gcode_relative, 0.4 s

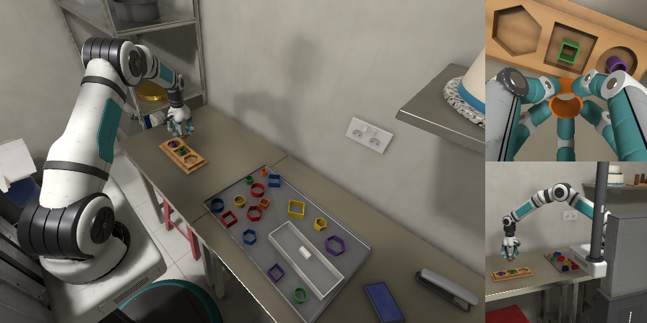R 523 470 923, 0 0 -100, 54 84 0, 28, tips 0 -22 146, 21 -7 147, 13 17 146, -13 17 146, -21 -7 146. Base. Camera 140 -377 1595, 49 54 -69, 76 -65 3

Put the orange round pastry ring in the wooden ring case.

G91 G1 X-22.7 Y63.3 Z-38.0 A-0.1 B0.0 C-0.8 S12.8
